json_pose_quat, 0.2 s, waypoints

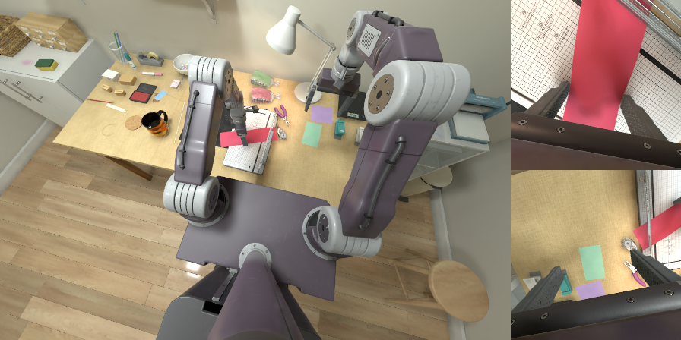R 486 -130 1064, 0 0 -100, 0 100 0, 110. L 473 186 792, 3 -9 -100, -94 -34 0, 85. Camera -2 14 1569, 36 9 -93, 23 -97 0
{"right": {"position": [0.486, -0.130, 1.064], "rotation": [0.001, 0.000, -1.000, 0.001], "gripper": 0.110}, "left": {"position": [0.473, 0.186, 0.792], "rotation": [0.027, 0.818, -0.573, 0.035], "gripper": 0.085}}

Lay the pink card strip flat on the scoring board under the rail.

{"right": {"rotation": [0.001, 0.000, -1.000, 0.000]}, "left": {"position": [0.474, 0.156, 0.792], "rotation": [0.024, 0.837, -0.546, 0.037], "gripper": 0.100}}
